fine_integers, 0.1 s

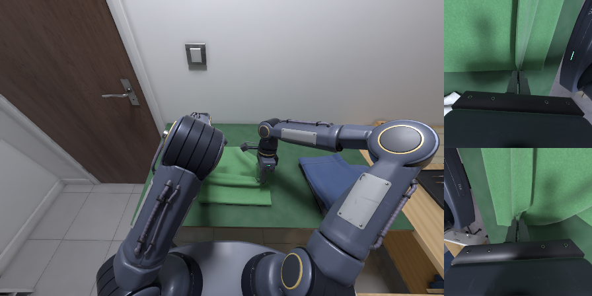R 401 -168 865, -34 2 -94, 94 -2 -34, 3. L 431 78 870, -35 0 -94, -94 2 35, 3. Base. Head 0 49. Camera 51 -1 1462, 66 0 -75, 0 -100 0
40090,-16842,86516,-20508,-20033,3424,348,43123,7841,86957,20101,-20498,-3622,264,0,0,0,-2,8514

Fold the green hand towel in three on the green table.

41097,-16945,85105,-20186,-19720,4032,165,44366,7700,85361,19796,-20185,-4121,104,1,6,-1,-7,8514
